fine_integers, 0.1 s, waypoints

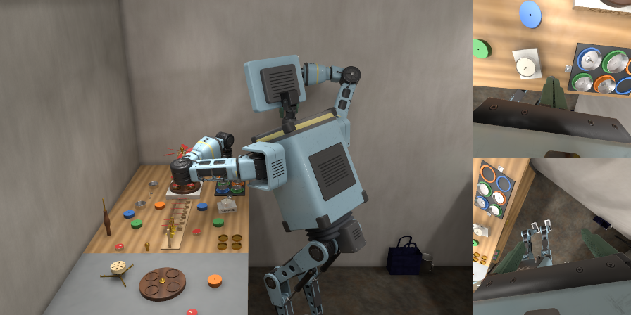R 342 -265 1187, 0 0 -100, 0 -100 0, 110. L 378 174 934, -1 1 -100, 60 -80 -1, 1. Base. Camera -978 1348 1779, 68 -63 -38, -69 -73 -3
34168,-26476,118698,-31412,2,26,11000,37763,17406,93353,-29702,-9945,40,101,0,0,0

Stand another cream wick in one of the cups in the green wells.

34158,-26444,118749,-31415,0,1,11000,40527,10391,91248,-30150,-8486,25,18,-46,-37,0
